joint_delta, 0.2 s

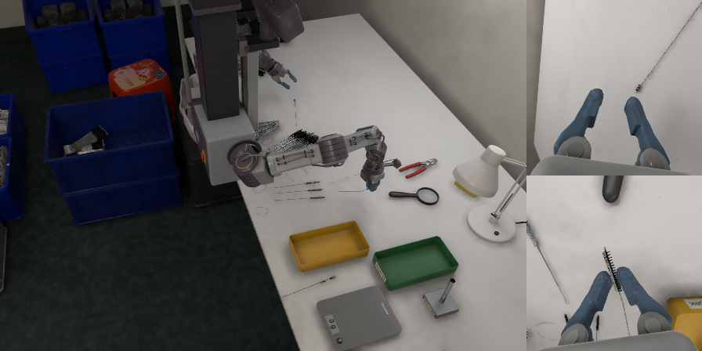R joints 116 22 43 73 57 -30 133, 494 -233 782, 9 1 -100, 15 -99 0, 7. L joints 142 98 40 100 48 -7 -1, 421 442 800, 69 -25 -68, -71 0 -71, 28. Torso joints 319. Base. Camera -252 -1252 2058, 22 66 -72, 95 -30 1

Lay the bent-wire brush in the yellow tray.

R558615497645519560516501 L500501500501501501500500
